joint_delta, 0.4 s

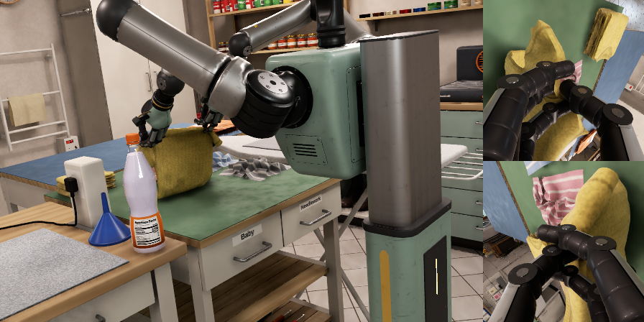R joints 131 27 -125 111 -56 -13 1, 657 -132 1073, 68 0 -73, -72 18 -67, 0, tips 0 9 139, 23 -15 139, 0 22 152, -23 -14 138. L joints 130 24 -123 110 -58 -13 -1, 654 111 1071, 68 -1 -74, 73 11 67, 0, tips 0 5 144, 23 1 144, 0 -12 148, -23 6 144. Torso joints 691. Base. Camera -607 1011 1347, 68 -70 -24, -73 -67 -10

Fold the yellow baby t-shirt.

R493502488586488460569500t500517486i500500500m500463484r500500500 L482508497586482455572500t500489494i500500500m500512496r500500500 B500500500
